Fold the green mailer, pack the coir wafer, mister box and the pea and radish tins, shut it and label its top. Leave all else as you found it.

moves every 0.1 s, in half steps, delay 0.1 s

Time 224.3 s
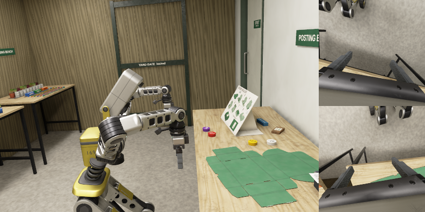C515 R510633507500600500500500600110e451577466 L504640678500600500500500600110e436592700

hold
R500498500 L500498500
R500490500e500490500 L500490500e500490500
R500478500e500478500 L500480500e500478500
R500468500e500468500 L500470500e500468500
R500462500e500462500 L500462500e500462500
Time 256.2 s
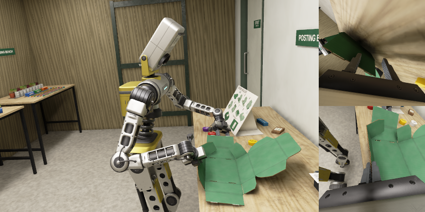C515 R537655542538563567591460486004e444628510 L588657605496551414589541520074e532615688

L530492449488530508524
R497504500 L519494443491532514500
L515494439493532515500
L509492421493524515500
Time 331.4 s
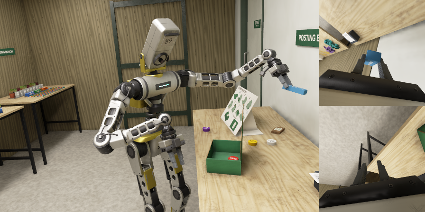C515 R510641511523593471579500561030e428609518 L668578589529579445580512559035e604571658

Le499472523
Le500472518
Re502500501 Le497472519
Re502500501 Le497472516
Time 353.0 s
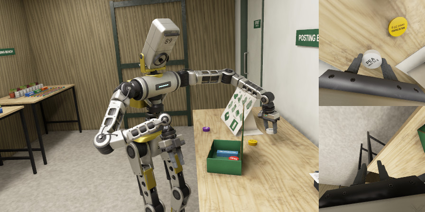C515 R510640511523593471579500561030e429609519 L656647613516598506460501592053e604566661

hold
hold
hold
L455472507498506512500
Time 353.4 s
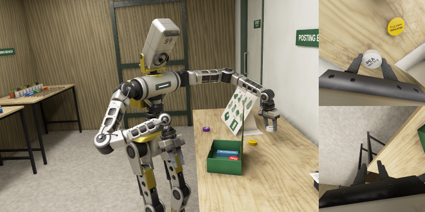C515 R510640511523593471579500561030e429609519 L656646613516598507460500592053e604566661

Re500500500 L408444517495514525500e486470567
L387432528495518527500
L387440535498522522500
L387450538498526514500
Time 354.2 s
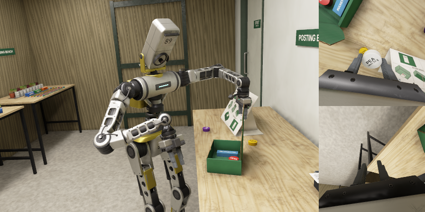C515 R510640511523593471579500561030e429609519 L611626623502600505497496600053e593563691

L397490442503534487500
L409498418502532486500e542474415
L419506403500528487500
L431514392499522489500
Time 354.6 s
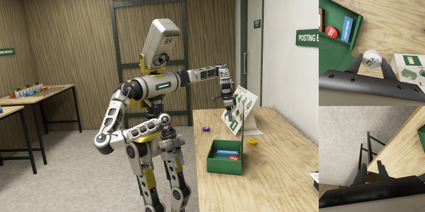C515 R510641511523593470579500561030e429609519 L591625608514599504520493598053e600558674

L438524388496518492500
L442538386494516495500
L446550387493514499500
L452566389490510502500e492528379
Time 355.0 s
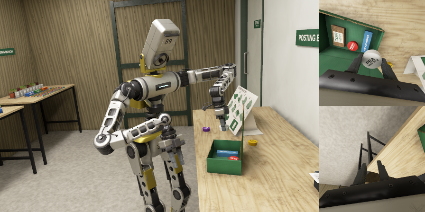C515 R510640511523593470579500561030e429609518 L577632584519598499531495595053e604559643

L459576403491506505500
L478578442
L497574479496500502500
L507570498
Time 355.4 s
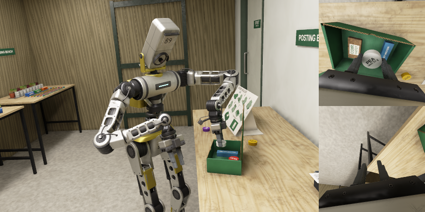C515 R510641511523593471579500561030e428609519 L572648570516599495534499594053e601568628

L507570501
L504566501e493530489
L503560500e493528489
L503548500
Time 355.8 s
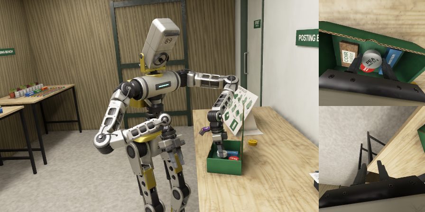C515 R510641511523593471579500561030e429609519 L573663570516599494534500594053e600575626

L503534500
L501518498
L500506500500500500507
hold
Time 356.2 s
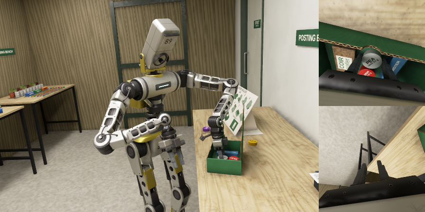C515 R510640511523593470579500561030e429609519 L573667570516598494534500594054e599578626

hold
hold
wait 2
R510488479499478492503 L499458502
R519476461500454482505 L497414500500500500490
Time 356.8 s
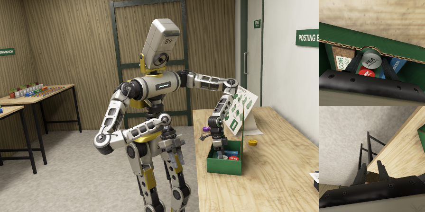C515 R511640509527592472575498566033e427608518 L573664571516599494534500594060e600577627

R520470454499446476500 L496394499e513438516
R522472456498446477500 L494406500e508440509
R522470456498444477500 L497442500e503466505
R520470457498444477505
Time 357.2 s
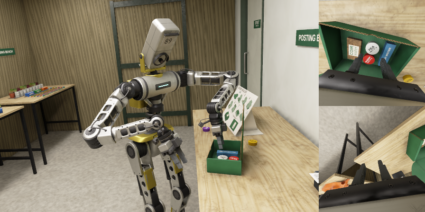C515 R516634500550586487541489590035e417598516 L572646571516598494534500594050e602566629

R519468456498446477500 L500498500
R519470456499446476500
R518470457499444476500
R516470459498444477505
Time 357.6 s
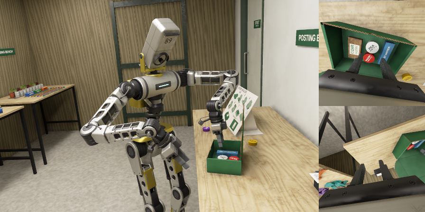C515 R519627490565575510501486599040e419596514 L572645571516599494534500594050e602566629

R517470462497444479500
R515470460498446477500
R512470461498446477500
R512472461498446477505
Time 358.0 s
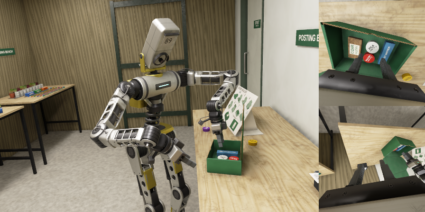C515 R522620481567564537459491591045e434597510 L572645571516598494534500594050e602566629

R511476465498452480500
R507480470497460485500
R503484474497466487500
R503490484499480492500
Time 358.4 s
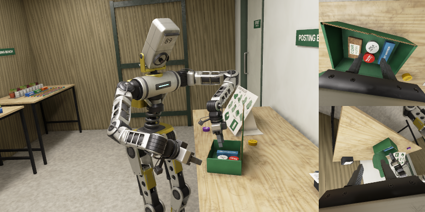C515 R524615474560557557432499573050e454589505 L572645571516598494534500594050e602566629

hold
R497502497
hold
hold
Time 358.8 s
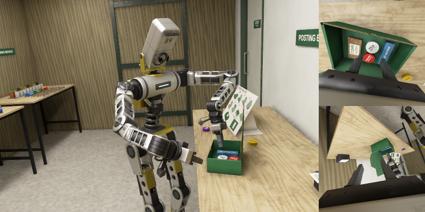C515 R524615474559556558430500571050e456588505 L572645571516599494534500594050e602566629

hold
B499500504
B498500515
B497500530
R503500503 B496500545
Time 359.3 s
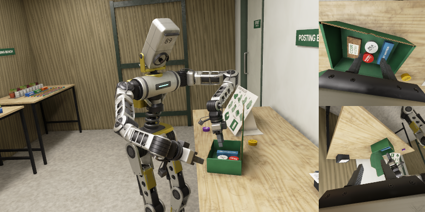C515 R528615475558556560428500569050e461588504 L573645574516599495531500595050e601566635

L502502501 B495500557
R503500503 L500500503 B494500566
L500500503 B493499571
B493499571
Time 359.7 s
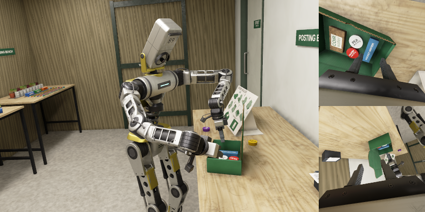C515 R552615488546556569417500556050e482588504 L578645593517599498514500599050e594566660

B493500566
B494500558
B496500547
B497500533
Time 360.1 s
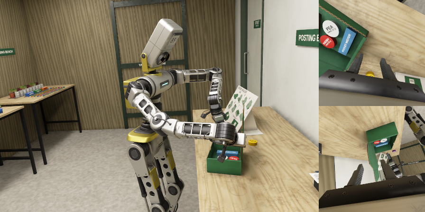C515 R574615506532556576408500539050e501588508 L580645614517599501495500600050e584566681

R498500496 L500500497 B499500517
hold
R498500496 L500500497
hold
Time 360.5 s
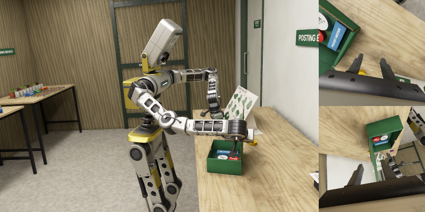C515 R578615510529556578406500535050e504588509 L580645618517599502490500600050e582566684

hold
R500504503 L506498500497504500500
R499528510 L531482494489524501500
R500548518500502500500 L559466489479544500500
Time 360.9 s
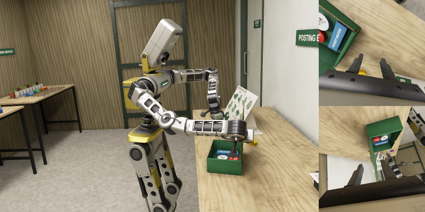C515 R578616510529556578406500535050e503589509 L581645618517599499494502600050e581565686

R503538515 L570460488472554500500
R502518507 L566460487471556497500
L558464486472558492500
L551468486474558491500
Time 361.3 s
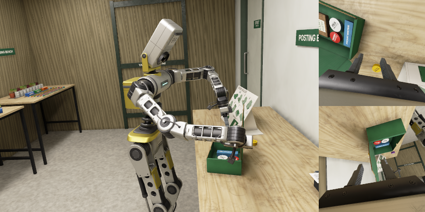C515 R578623513529556578407500536050e502592510 L595636615513596474532521592050e578564699

L546472486475558487500e489504525
L540474487476556482500e490506521
L532476487475556479500e489514522
L526480488474556478500e490522518
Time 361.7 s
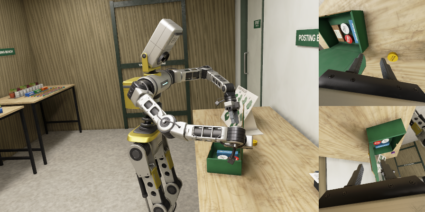C515 R578622512529556578407500536050e502592510 L604630612506588453569531566050e576566704

L523482488474554475500
L522484490474552475500
L516486490474552475500
L513486490472552474500
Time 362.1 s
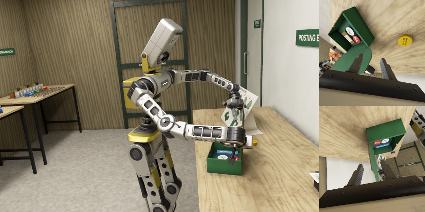C515 R578622512529556578407500536050e502592510 L609627609498576435592526528050e574572706

L512486492472552474500
L511488493471552476500
L509490495472550477500
L507492495474546478500
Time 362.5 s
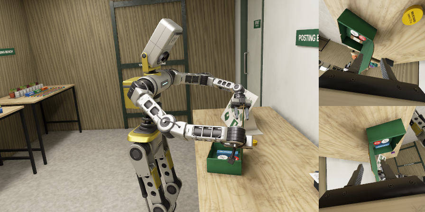C515 R578623513529556578407500536050e502592510 L612624608483562424599511487050e574580702

L504494498483530486500
L500498500492514494500
L500498500
hold
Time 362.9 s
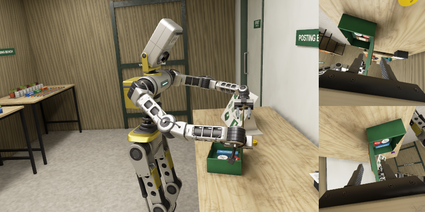C515 R578623513529556578407500536050e502592510 L612623607473556421595500468050e575583699

hold
hold
Le497512500
Le494526498
Le491532495
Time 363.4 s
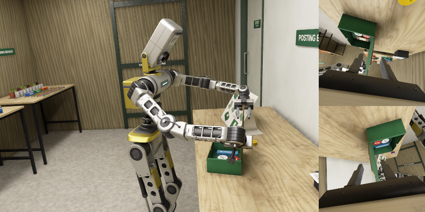C515 R578623513529556578407500536050e502593510 L613622607473556422595500468050e574586699

Le491530492
Le492530491
Le492528491
hold
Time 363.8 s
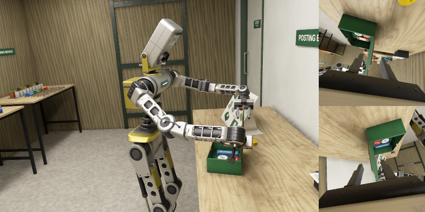C515 R578623512529556578407500536050e502592510 L613623607473556422595500468050e572592697

hold
hold
hold
Re492492494
hold
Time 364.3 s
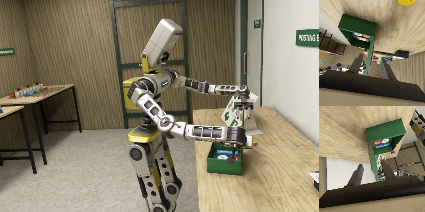C515 R578623513529556578407500536050e502592509 L613623607473556422595500468050e572592697

Re491484489
hold
hold
hold
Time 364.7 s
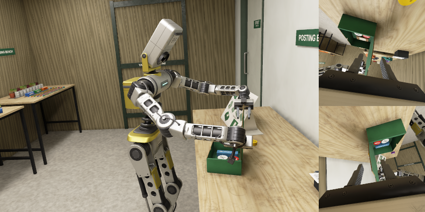C515 R578623513529556578407500536050e501590508 L613623607473556422595500468050e572592697

R512522526500498500500 L487522468
R523544551498496499485 L475544437498498499485
R523544553 L476546435
R515530538500500500463 L485530456500498500460
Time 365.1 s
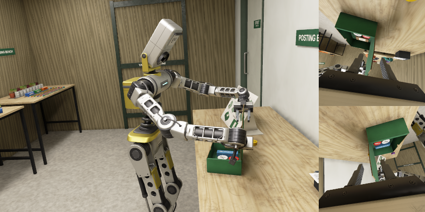C515 R582628519528556578406500534035e502594511 L609629599474556421595500468035e572597692

R508514522 L492514478500500500465
hold
hold
R502504507500502500500 L495506496500496500500
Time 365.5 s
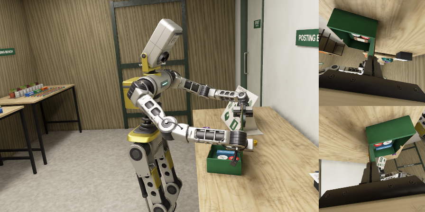C515 R583631522529556578406500535002e502595511 L608631595474556421595500469002e572597690

R498506509500520500500e449516480 L491506495501480498500
R493506512500538500500 L485506496503462500500
R486506514500548500500 L481506497502452501500
R487506515500548500500 L480506496500452500500e483486554
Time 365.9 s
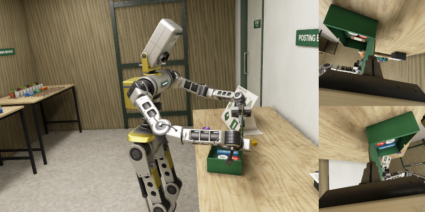C515 R581631523543556571414501551002e487599506 L607631596490556418599499488002e568598700

R490506515500544500500 L481508495500456500500
R493506515500542500500 L482508493500460500500
R493506515500540500500 L482508493500462500500
R493506515500540500500 L481508492500462500500
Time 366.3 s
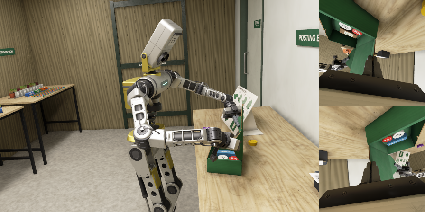C515 R579631525565555553436502577002e470599503 L603630596518555419598498521002e566595707

R493506515500540500500 L482508490500462500500e468562486
R494508513500538500500 L483508489499462502500e458582472
R494508516500538500500 L485508487497464500500e451586462
R494508516501536498500 L486508488497464500500e454576456
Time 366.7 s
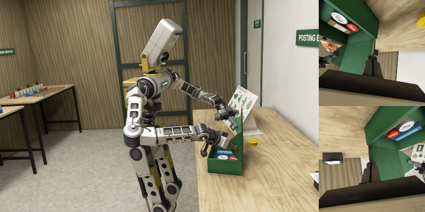C515 R577631528578554531461503592002e462595501 L600631595542554427587497549002e557611703

R493508518501536498500 L486508488498462499500
R496508520501540498500 L488510487498458499500
R498508522503546497500 L489510485496454499500
R498508522502548494500 L487510484494452498500
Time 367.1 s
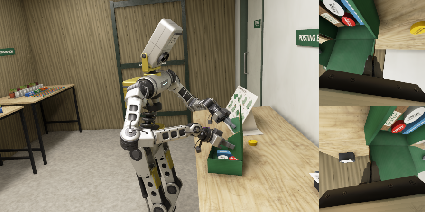C515 R576631531586551506491503600002e460608509 L597631593564550442568497573002e547625691

R498510522503550490500 L486512486494448495500
R496512523503556484500 L484514484489444491500e442540407
R493514520502556478500 L480516486486446486500e443528418
R489516517502542473500 L480518493484460482500e453518450
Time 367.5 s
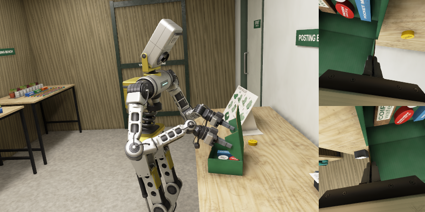C515 R575632536586541471532500595002e461630535 L594632590586541470533500594002e534634672

R485518511497524469500 L480522499485476474500e464512483
R482522506491510464500 L481524505486488467500e475508511
R481522505488502464500 L481526507487498466500
R482520503487498468500 L484524510490504468500
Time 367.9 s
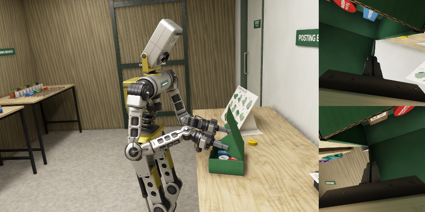C515 R572636538588518457545493589002e451635552 L589636590596518480519506598002e528635673

R485520503486496473500e472500539 L487522510493506471500
R490516499487488484500e480494493 L492518509501510477500
R494508495485482496500 L498510509507516485500
R498502496490488502500 L501506508508512494500
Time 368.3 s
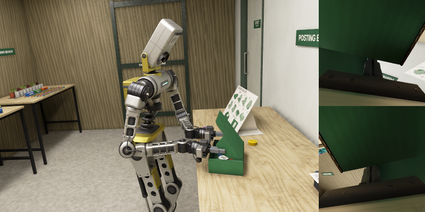C515 R569640538593498462538496593002e446633553 L587640591596499473527504596002e530635679

R498502499
L500502500500500500500
R500502500502500501500 L500502500
R500502500
